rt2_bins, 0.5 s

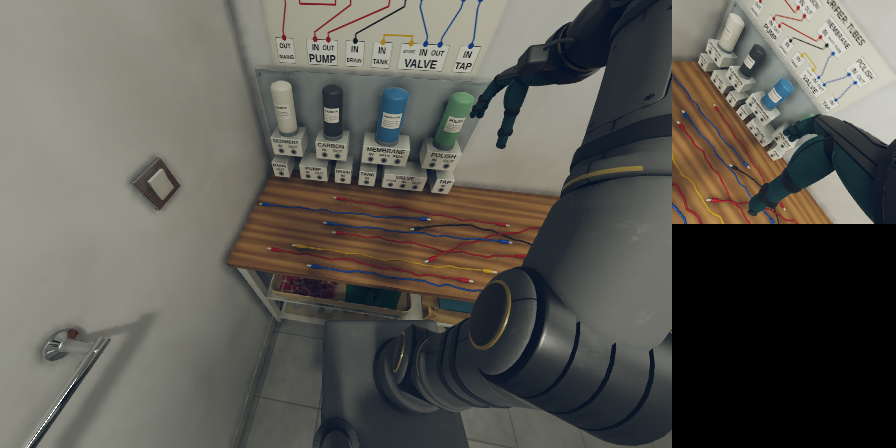R 386 -108 1333, 0 0 -100, 100 0 0, 81, tips 13 -10 103, 20 89 104, 5 90 105. Base. Head 0 52. Camera 13 159 1535, 62 0 -79, 0 -100 0

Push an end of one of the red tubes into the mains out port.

0 128 129 128 128 128 128 0 128 128 128 128 128 128 128 128 128 167 240 110 128 128
